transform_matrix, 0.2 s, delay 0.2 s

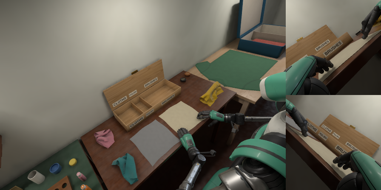R 428 -108 782, 57 31 -76, 67 36 65, 96, tips 15 -9 124, 22 103 125, 3 102 125, -13 102 122, -27 100 104. L 436 90 778, 57 -31 -76, -68 35 -65, 96, tips 15 12 123, 22 -105 124, 4 -105 126, -12 -106 122, -27 -100 104. Base. Camera 98 566 1692, 65 -40 -65, -62 -77 -15
right matrix: -0.474 0.668 0.573 0.428 0.880 0.362 0.306 -0.108 -0.003 0.650 -0.760 0.782; gripper: 0.096; thumb: 0.015 -0.009 0.124; index: 0.022 0.103 0.125; middle: 0.003 0.102 0.125; ring: -0.013 0.102 0.122; little: -0.027 0.100 0.104
left matrix: -0.466 -0.677 0.569 0.436 -0.885 0.349 -0.309 0.090 0.011 -0.648 -0.762 0.778; gripper: 0.096; thumb: 0.015 0.012 0.123; index: 0.022 -0.105 0.124; middle: 0.004 -0.105 0.126; ring: -0.012 -0.106 0.122; little: -0.027 -0.100 0.104
base: 0.000 0.000 0.000

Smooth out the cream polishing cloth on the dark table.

right matrix: -0.474 0.669 0.573 0.425 0.881 0.363 0.305 -0.108 -0.004 0.649 -0.761 0.775; thumb: 0.015 -0.008 0.125; index: 0.021 0.102 0.125; middle: 0.004 0.102 0.125; ring: -0.013 0.103 0.122; little: -0.028 0.102 0.104
left matrix: -0.466 -0.677 0.570 0.434 -0.885 0.348 -0.309 0.090 0.011 -0.648 -0.761 0.772; thumb: 0.015 0.011 0.123; index: 0.021 -0.105 0.125; ring: -0.012 -0.105 0.122; little: -0.028 -0.104 0.102
